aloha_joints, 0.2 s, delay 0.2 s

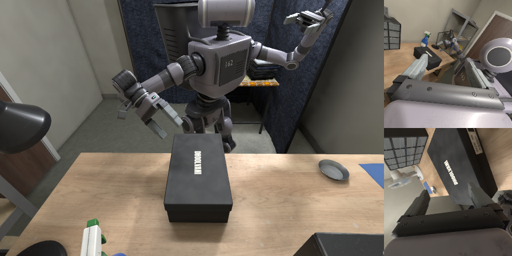R joints -48 53 87 113 -76 88 60, 285 -537 234, 69 26 -68, -63 -24 -74, 94. L joints 68 36 -17 104 -49 74 -8, 360 118 474, -15 -99 -7, -96 13 26, 94. Torso joints 413. Camera 686 -796 599, -59 53 -61, 68 73 -3
[1.191, 0.634, -0.305, 1.821, -0.858, 1.300, -0.132, 1.00, -0.837, 0.921, 1.519, 1.971, -1.323, 1.532, 1.050, 1.00, 0.413]

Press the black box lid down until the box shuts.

done
